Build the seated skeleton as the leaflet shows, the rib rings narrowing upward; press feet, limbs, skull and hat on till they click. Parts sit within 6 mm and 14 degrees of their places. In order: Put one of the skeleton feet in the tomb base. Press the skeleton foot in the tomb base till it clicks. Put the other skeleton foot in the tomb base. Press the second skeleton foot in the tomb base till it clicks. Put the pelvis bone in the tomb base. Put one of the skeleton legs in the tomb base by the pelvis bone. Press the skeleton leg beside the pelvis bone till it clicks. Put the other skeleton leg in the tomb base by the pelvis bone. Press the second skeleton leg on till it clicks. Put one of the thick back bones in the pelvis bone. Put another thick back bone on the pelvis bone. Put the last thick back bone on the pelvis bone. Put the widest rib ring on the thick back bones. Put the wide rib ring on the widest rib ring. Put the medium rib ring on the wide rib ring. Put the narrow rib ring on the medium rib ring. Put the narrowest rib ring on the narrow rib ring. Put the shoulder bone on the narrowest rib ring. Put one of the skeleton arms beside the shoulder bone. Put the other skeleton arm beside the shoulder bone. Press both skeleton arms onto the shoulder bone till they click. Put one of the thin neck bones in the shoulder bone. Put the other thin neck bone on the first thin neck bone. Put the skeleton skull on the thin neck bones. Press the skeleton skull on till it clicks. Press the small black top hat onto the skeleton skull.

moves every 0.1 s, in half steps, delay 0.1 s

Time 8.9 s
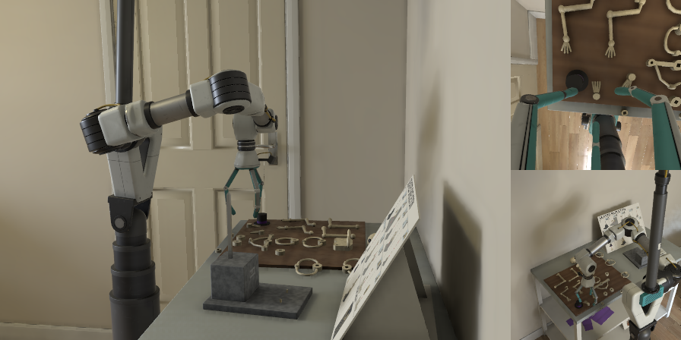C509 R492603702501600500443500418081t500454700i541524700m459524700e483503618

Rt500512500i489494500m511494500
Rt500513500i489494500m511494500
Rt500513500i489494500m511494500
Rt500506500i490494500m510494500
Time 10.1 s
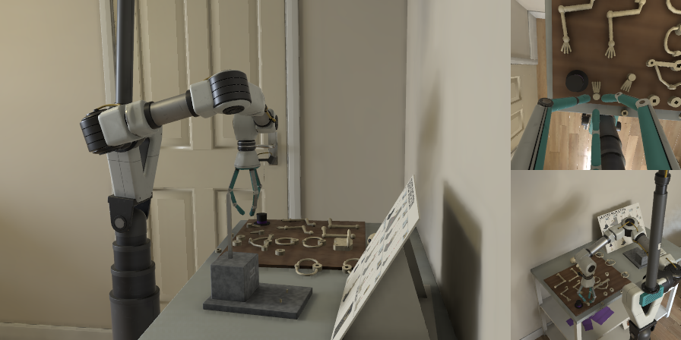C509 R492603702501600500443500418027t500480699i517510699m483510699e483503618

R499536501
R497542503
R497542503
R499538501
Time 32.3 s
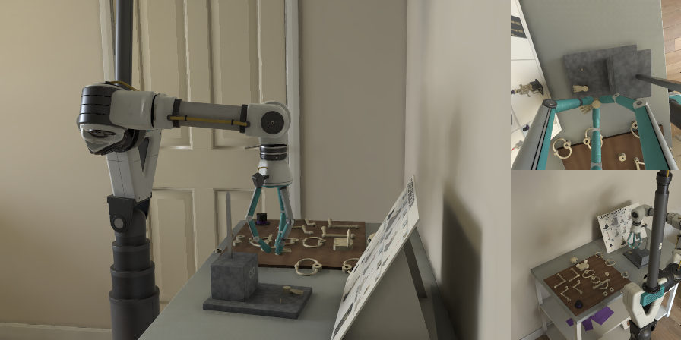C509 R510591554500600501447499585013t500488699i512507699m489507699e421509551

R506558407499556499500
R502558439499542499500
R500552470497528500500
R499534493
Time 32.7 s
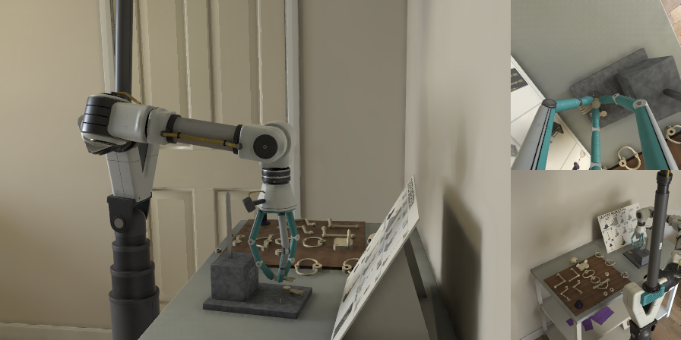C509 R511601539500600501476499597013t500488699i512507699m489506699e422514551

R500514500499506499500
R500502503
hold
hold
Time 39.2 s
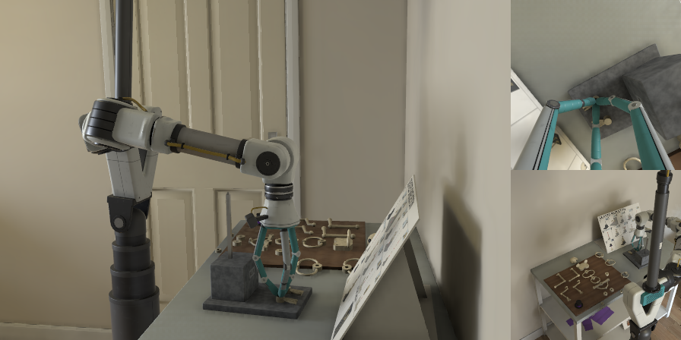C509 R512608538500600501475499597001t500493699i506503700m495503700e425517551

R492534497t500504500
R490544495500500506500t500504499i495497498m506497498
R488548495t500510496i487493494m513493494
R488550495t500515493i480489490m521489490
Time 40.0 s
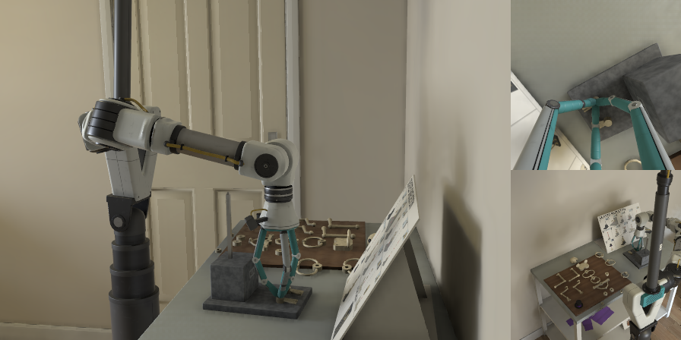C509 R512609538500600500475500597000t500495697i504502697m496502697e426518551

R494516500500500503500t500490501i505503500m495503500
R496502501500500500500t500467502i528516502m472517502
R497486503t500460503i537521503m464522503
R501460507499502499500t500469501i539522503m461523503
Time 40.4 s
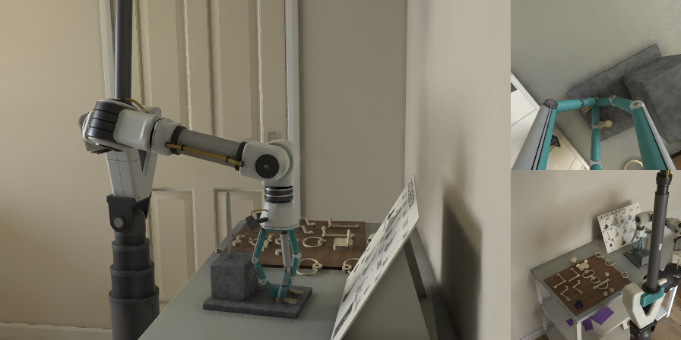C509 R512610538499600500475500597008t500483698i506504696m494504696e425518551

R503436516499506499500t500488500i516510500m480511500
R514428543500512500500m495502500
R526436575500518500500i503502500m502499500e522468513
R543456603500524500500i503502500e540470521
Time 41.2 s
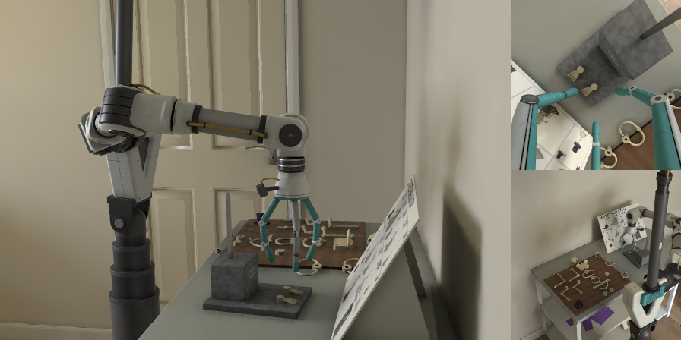C509 R521597559500600500494500600082t500453700i542524699m459524699e432510555

R553494624500532500500
R553494627501534499500
R553494627501534499500e570486553
R552492625501534499500
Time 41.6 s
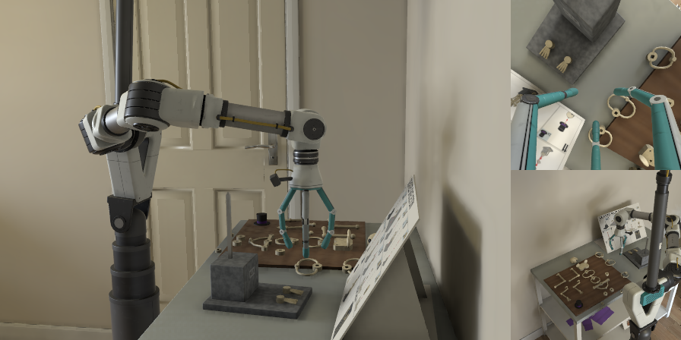C509 R530596580500600500513500599081t500453700i541524699m460523699e444508562

R553492624500534500500
R552492625500534500500
R553494627500532500500
R553494627501532499500
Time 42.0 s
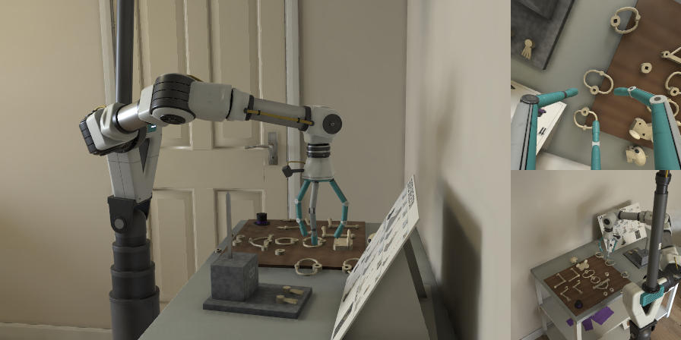C509 R540595601500600500533500594081t500453700i541524699m460523699e457505573

R553492627501532499500
R552492625501530499500
R552494622499528499500
R549504616499526499500
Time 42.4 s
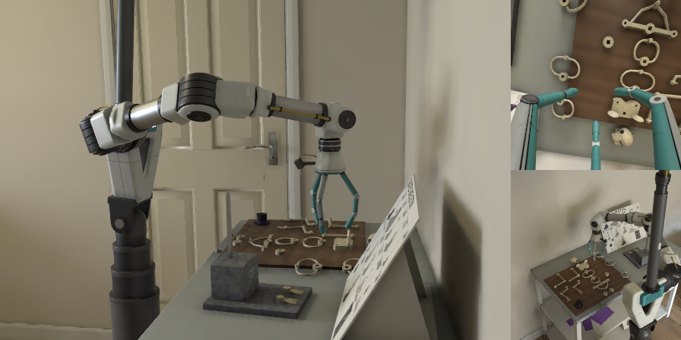C509 R549594623500600500551500586081t500453700i541524699m460523699e469505587

R544516605499524499500
R529532573501518499500
R514540541501512499500
R503530513
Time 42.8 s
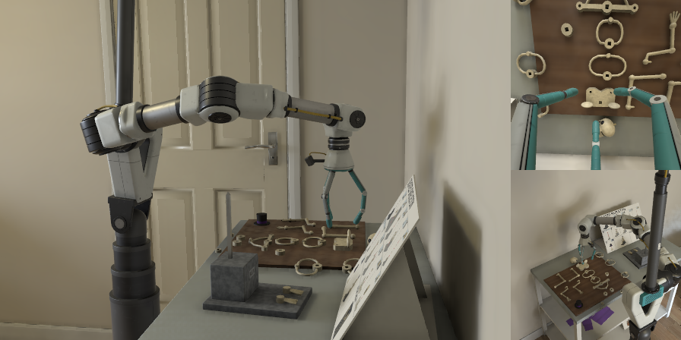C509 R557597641500600500563501578081t500453700i541524699m460523699e478508602

R498516504
hold
hold
hold
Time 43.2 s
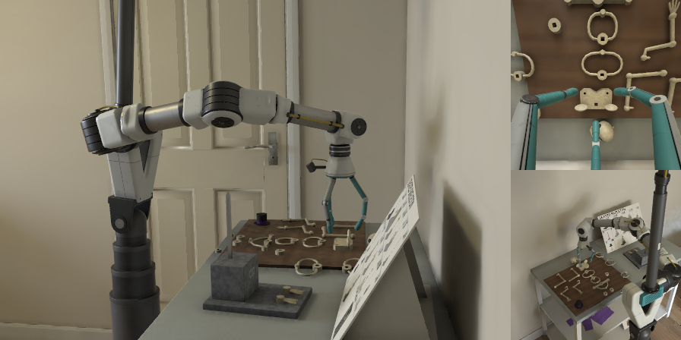C509 R558601643500600500565500576081t500453700i541524699m460523699e479510603

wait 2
R499514501
R500532503e507516507
R500544503
R500542503
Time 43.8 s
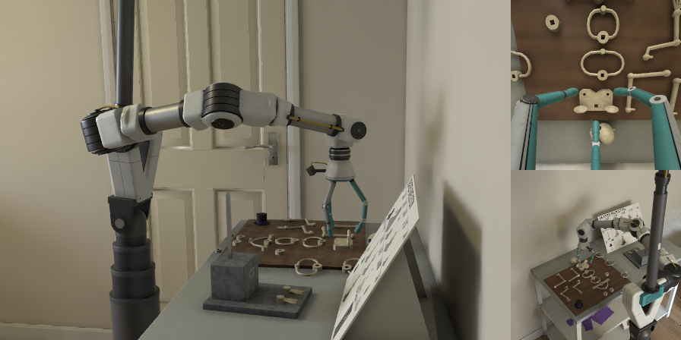C509 R558605643500600500564500576081t500453700i541524699m460523699e480512603

R499538501
R499534501
R499522501
R497512503
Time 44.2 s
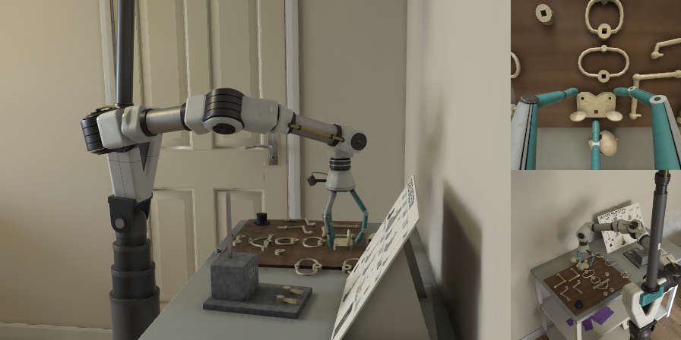C509 R558612643500600500564500576081t500453700i541524699m460523699e481515604

hold
hold
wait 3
Rt500505500i496497500m504498500
hold
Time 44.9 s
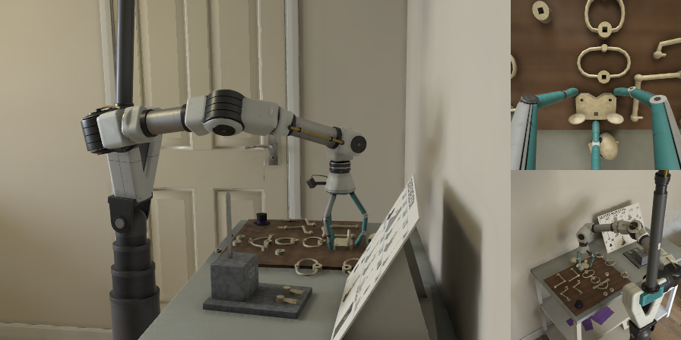C509 R558612643500600500564500576081t500453700i541524699m460523699e481515603

Rt500505500i496498500m504498500
Rt500505500i496498500m504497500
Rt500505500i496498500m504497500
Rt500501500i499500500m500499500
Rt500504499i495497499m505497499
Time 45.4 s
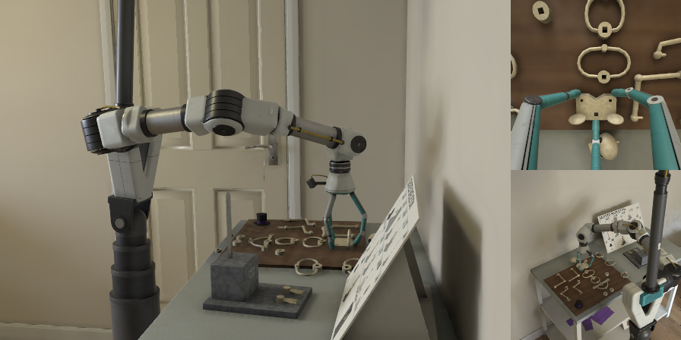C509 R558612643500600500564500576070t500459700i536521700m464521700e481515603

Rt500509498i489494498m511494498
Rt500511498i487492498m514492498
hold
Rt500507499i491498499
Ri494503499m512490497
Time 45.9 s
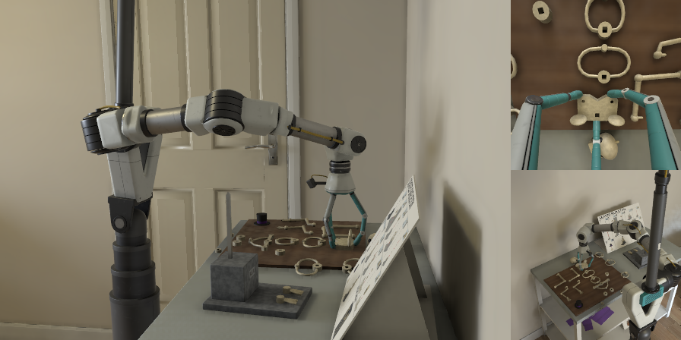C509 R558612643500600500564500576062t500463699i530515699m464522700e481515603

Rm512489497
hold
hold
R499472501500496500500
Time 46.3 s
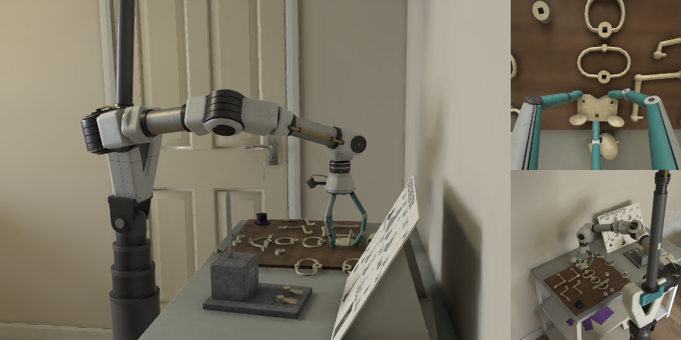C509 R558612643500600500564500576062t500463699i530517698m463521699e481515603

R496444498500488500500i494503499
R484414482500468500500
R467402463500450500500
R451402439500434500500
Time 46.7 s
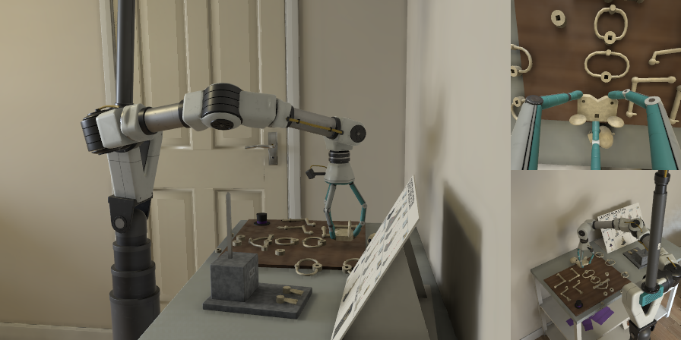C509 R556601640500600500552500586063t500464699i529518698m462521699e477509599

R440410423500424500500
R433416415500418500500
R432420414499416501500t499505499i495503500m514489497
R433422418499416501500
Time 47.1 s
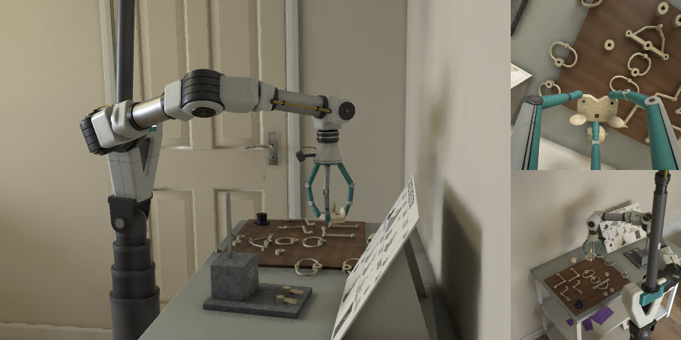C509 R545586625501600501507499600063t500464699i529518698m462521699e466501584

R434424419499416501500
R437424422499416501500
R438426421499416501500e431484443
R438426424500414503500e431484449
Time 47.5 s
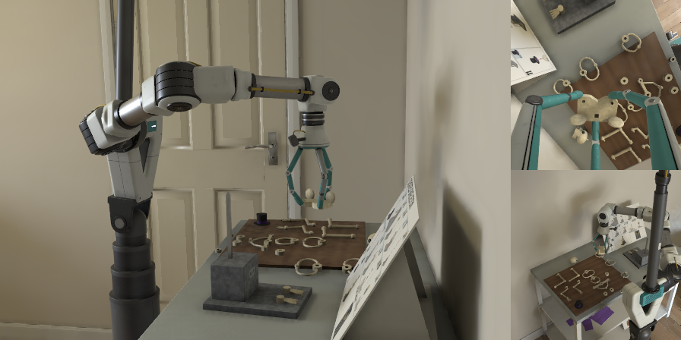C509 R536575613500600500464500593063t500464699i529519699m462521699e456498575

R438428424500414503500e431488452
R438430424500414503500e432490456
R440430423500414500500e435494459
R440430423500416500500
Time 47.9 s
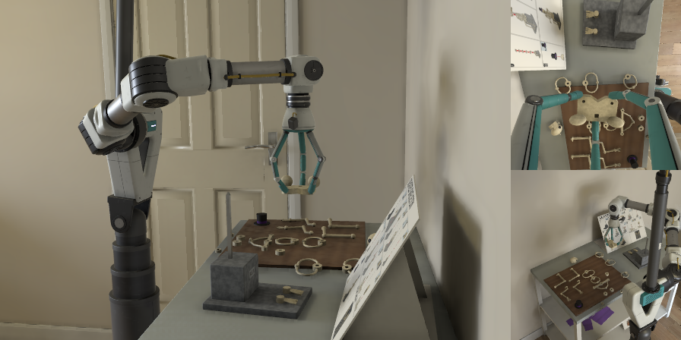C509 R525563599500600500423499563063t500464699i529519699m462521699e444495567

R438430421500416500500
R434434419499416501500
R432438416499414501500
R429444411499414501500
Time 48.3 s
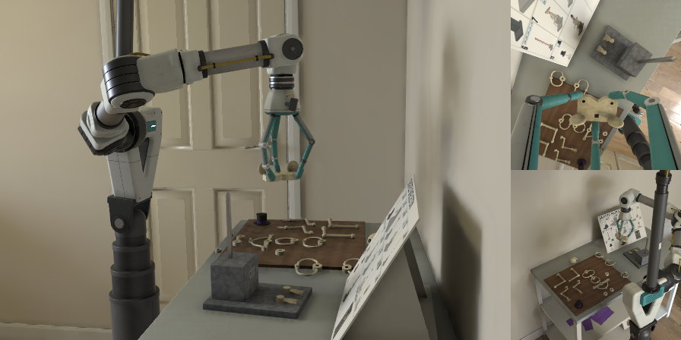C509 R515552584500600500402500518063t500464699i529519699m462521699e432495560

R425452406500414500500
R421460402501416501500
R418470399500418500500e427520471
R422488403499424501500e429524474
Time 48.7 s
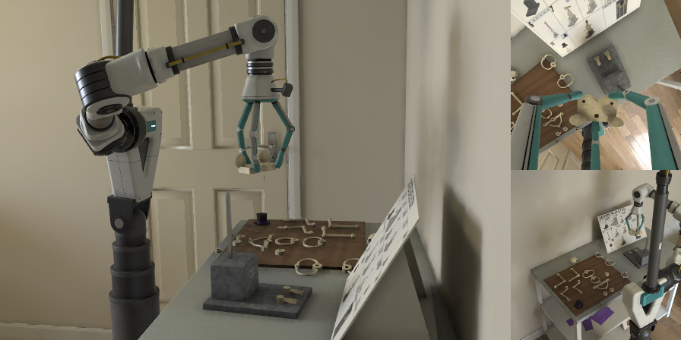C509 R502544567500600501405500467063t500464699i529519699m462521699e419498554

R432508414499432501500e436532476
R454528442499448501500e454532482
R475538469499466501500
R491532492499482501500
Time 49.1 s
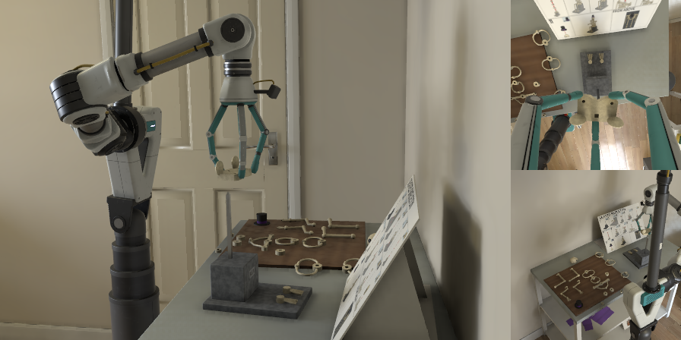C509 R491546553499600500424500435063t500464699i529519699m462521699e408502550

hold
hold
R498498504500498500500
hold
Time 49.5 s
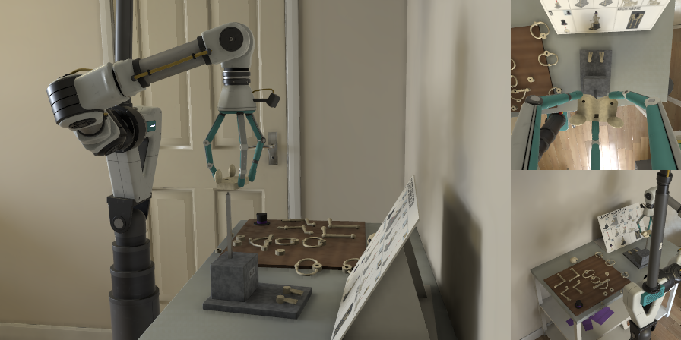C509 R491549552499600500428499431063t500464699i529519699m462521699e406504549

hold
hold
R501504507500494500500
R504510510500488500500
R504514510500488500500
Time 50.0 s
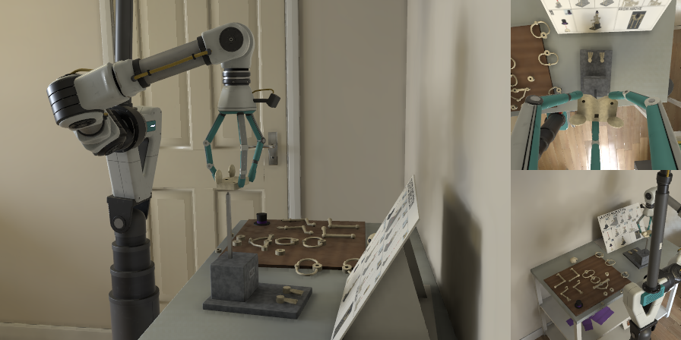C509 R491550552499600500429499430063t500464699i529519699m462521699e406504549

R501512507
R498514504m515490497
R497518503
R497526503
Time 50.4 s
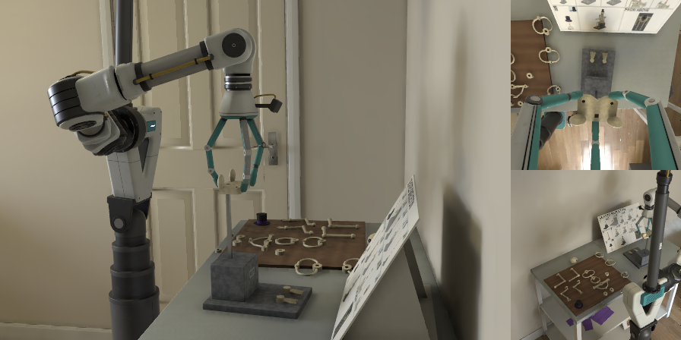C509 R491553553499600500433499426063t500464699i529519699m462521699e407505549

R498538504
R498558504
R499580501
R499600501
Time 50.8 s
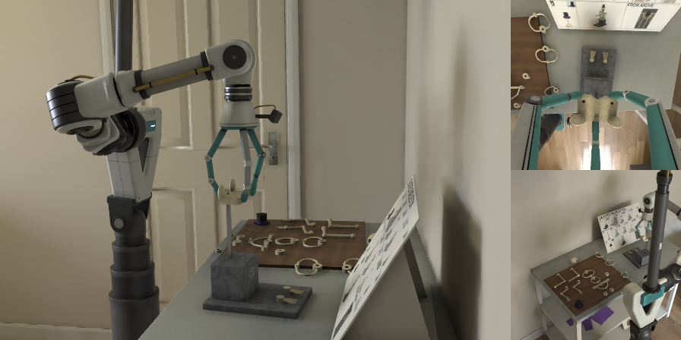C509 R491559553499600500433499426063t500464699i529519699m462521699e406508548

R499608501e485534492
R498608504e486530493
R498600504e489530494
R496580504499500496500e485526495
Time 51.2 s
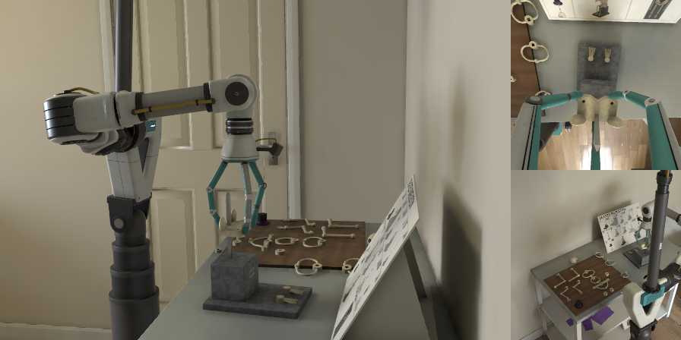C509 R491578553499600500433499426063t500464699i529519699m462521699e404514547

R496556504499500493500
R496528504499500493500
hold
R497502503
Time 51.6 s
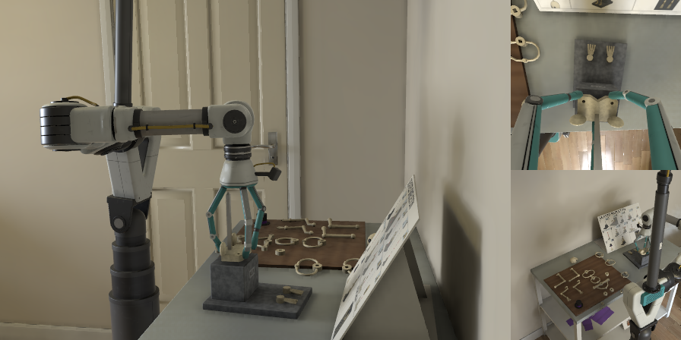C509 R491590553501600500433501426063t500464699i529519699m462521699e401517546

R499500501499500499500
hold
hold
R498496504
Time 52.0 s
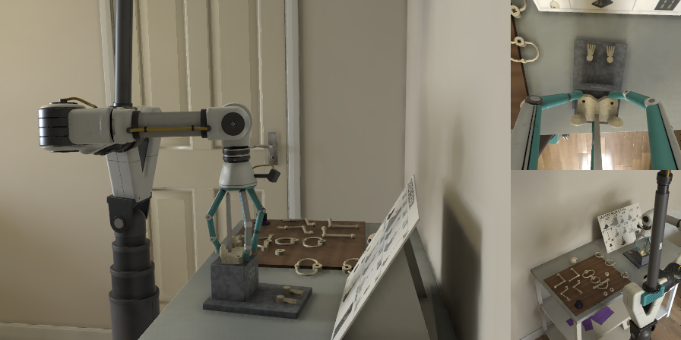C509 R491590553502600499433501426063t500464699i529519699m462521699e400518546

hold
Rt499504500i495501499m515491497
hold
hold
Rt500502500i497501500m508495499
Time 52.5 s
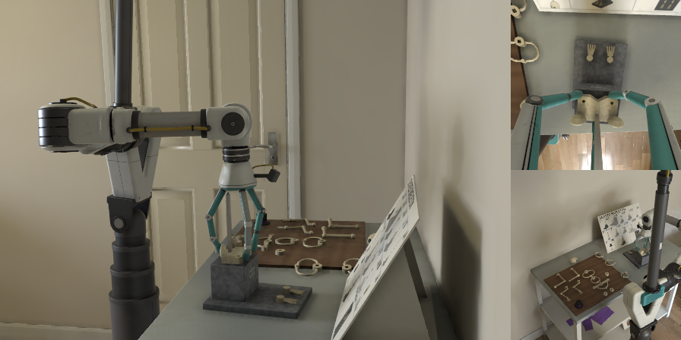C509 R491590553502600499433501426063t500464699i530518699m463521699e400518546

Rt500500499i500501500m499500500
Rt500499500i501501500
Rt500498500i501501500m499500500
Rt500498500i502502500m498501500
Rt500497500i502502500m498501500
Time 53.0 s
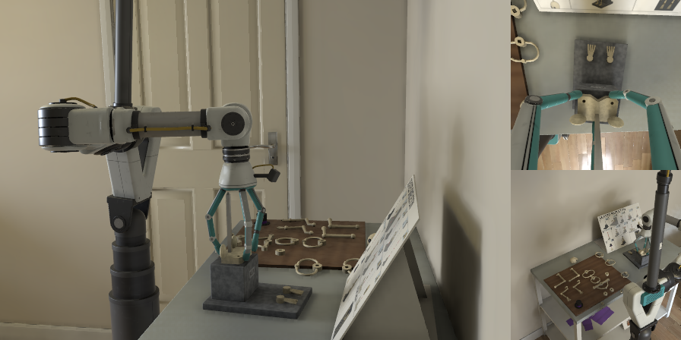C509 R491590553502600499433501426067t500462699i531519699m461522699e400518546

Rt500497500i503502500m497502500
Rt500496500i505503500m499501500
Ri505502500m501500500
Rm503499500
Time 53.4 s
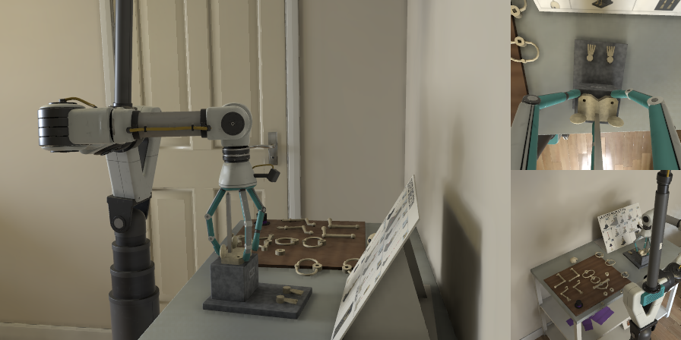C509 R491590553502600499433501426075t500458699i535522699m458524699e400518546

Rt500499501m503498500
Ri501500501m502499500
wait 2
R499470501
R499440501
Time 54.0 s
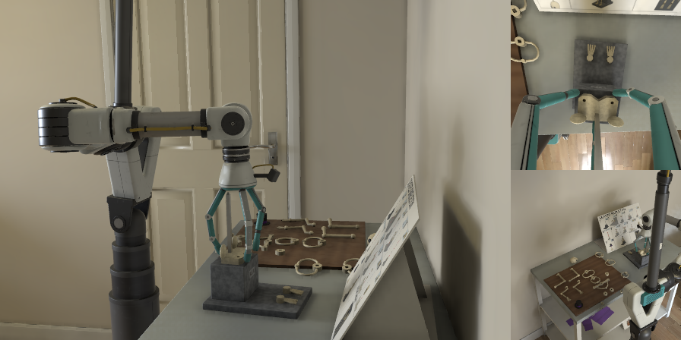C509 R491590553502600499433501426076t500456700i538523700m461523699e400518546

R500404503
R498382504
R498368504
R500360506e519458510
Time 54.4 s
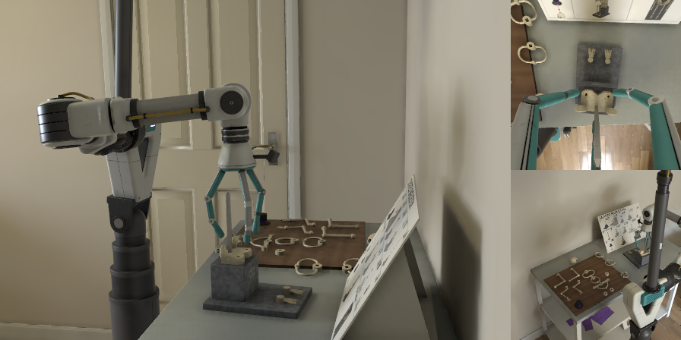C509 R491574553503600499433501426076t500456700i538523700m461522699e401513547

R504360510503498500500e525450513
R509372519506496500500
R525424550510490499500
R542482581514488501500
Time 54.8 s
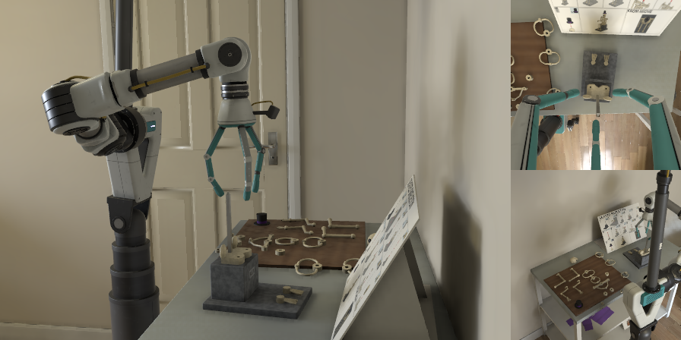C509 R492552555503600502434503425076t500456700i538523700m461522699e406505549

R556528603517484498500
R560548610520484498500
R557552610520482496500e546514507
R557554610522482494500e548514509
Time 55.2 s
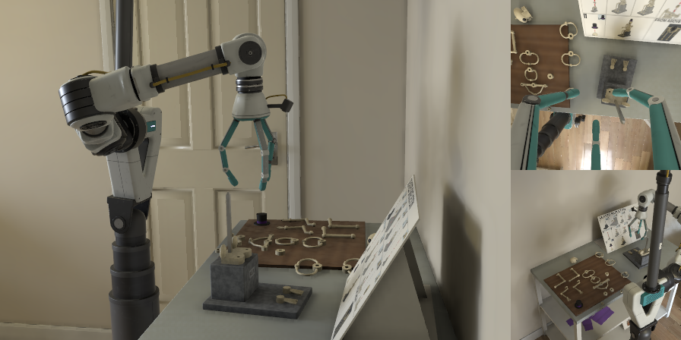C509 R501555570503599510440510421076t500456700i538523700m461522699e413505550

R558554608523482493500e552518510
R558556608524480494500e555526510
R559556606525480492500e556532512
R560556607525480492500e557534513
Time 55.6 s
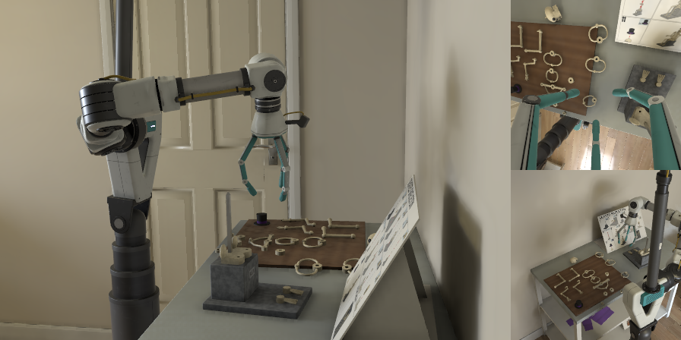C509 R511564589503597523450522416076t500456700i538523700m461522699e423508552

R558556608523482490500e557534516
R558556608523482490500
R558554608525482489500
R557556607525482489500
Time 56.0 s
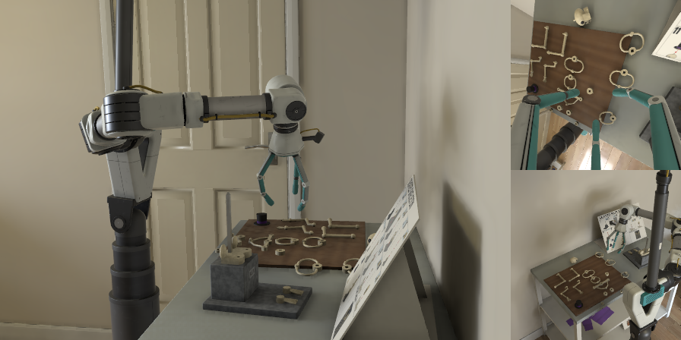C509 R522574609504593537461536415076t500456700i538523700m461522699e433513555

R557556607525482489500
R558558608523484487500
R558556608523484487500e560554535
R558556608522484486500
